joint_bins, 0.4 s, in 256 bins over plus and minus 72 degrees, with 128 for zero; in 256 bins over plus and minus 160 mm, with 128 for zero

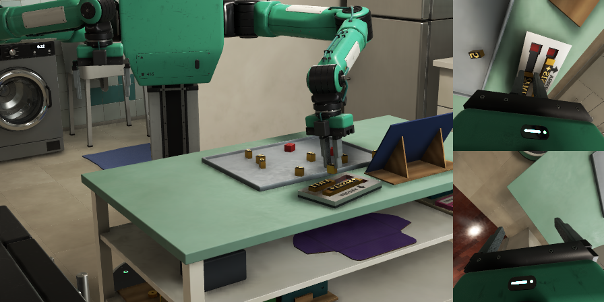R joints 96 43 -84 104 -84 98 -119, 574 -199 1100, 0 0 -100, 0 100 0, 110. L joints 91 43 -105 74 87 -74 -15, 723 358 927, 9 8 -99, 73 67 13, 20. Torso joints 663. Base. Camera 2295 -88 1450, -95 11 -29, 12 99 -2

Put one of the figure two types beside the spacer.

128 128 128 128 128 128 128 255 125 128 128 126 127 131 121 0 128 128 128 128
